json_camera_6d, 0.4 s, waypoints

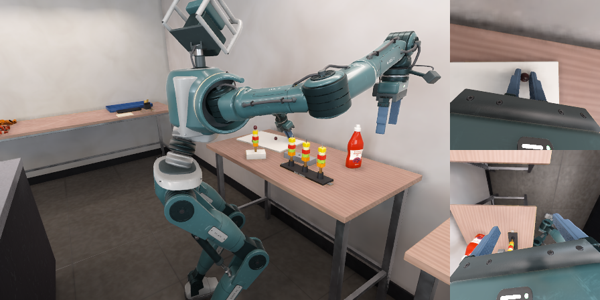R 456 -72 743, 5 94 34, -69 28 -66, 110. L 393 -78 1583, 49 71 50, 45 28 -85, 18. Base. Camera 518, -6 -94 -34
{"right": {"position": [0.456, -0.072, 0.743], "rotation": [0.718, 0.203, -0.665, -0.694, 0.283, -0.663], "gripper": 0.110}, "left": {"position": [0.393, -0.078, 1.583], "rotation": [0.744, -0.642, 0.184, 0.451, 0.280, -0.847], "gripper": 0.018}, "base": [0.000, 0.000, 0.000]}

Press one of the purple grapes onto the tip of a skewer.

{"right": {"position": [0.456, -0.072, 0.743], "rotation": [0.718, 0.203, -0.665, -0.694, 0.283, -0.663], "gripper": 0.110}, "left": {"position": [0.392, -0.092, 1.567], "rotation": [0.743, -0.643, 0.184, 0.452, 0.280, -0.847], "gripper": 0.018}, "base": [0.000, 0.000, 0.000]}
